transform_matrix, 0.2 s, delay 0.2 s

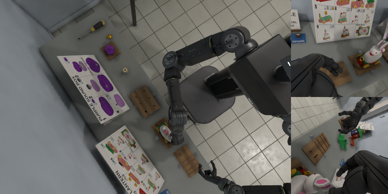R 503 25 953, 39 -3 -92, 7 100 0, 14, tips 12 21 105, 13 58 105, 6 37 62, -8 33 55, -18 33 50. L 436 245 926, -38 -70 -60, -90 14 41, 52, tips 12 -7 105, 20 -71 106, 5 -72 105, -8 -33 55, -18 -33 50. Base. Camera 559 -168 2058, -5 -7 -100, -82 57 1
right matrix: -0.919 0.071 0.387 0.503 0.064 0.998 -0.030 0.025 -0.388 -0.003 -0.921 0.953; gripper: 0.014; thumb: 0.012 0.021 0.105; index: 0.013 0.058 0.105; middle: 0.006 0.037 0.062; ring: -0.008 0.033 0.055; little: -0.018 0.033 0.050
left matrix: 0.203 -0.903 -0.380 0.436 -0.701 0.137 -0.700 0.245 0.684 0.408 -0.605 0.926; gripper: 0.052; thumb: 0.012 -0.007 0.105; index: 0.020 -0.071 0.106; middle: 0.005 -0.072 0.105; ring: -0.008 -0.033 0.055; little: -0.018 -0.033 0.050
base: 0.000 0.000 0.000

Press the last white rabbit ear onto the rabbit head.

right matrix: -0.920 0.070 0.386 0.502 0.064 0.998 -0.030 0.025 -0.387 -0.003 -0.922 0.961; gripper: 0.013; thumb: 0.012 0.020 0.105; index: 0.012 0.058 0.105; middle: 0.005 0.036 0.062
left matrix: 0.203 -0.903 -0.380 0.436 -0.702 0.136 -0.699 0.245 0.683 0.408 -0.606 0.926; index: 0.019 -0.072 0.105; middle: 0.005 -0.073 0.105; ring: -0.008 -0.034 0.054
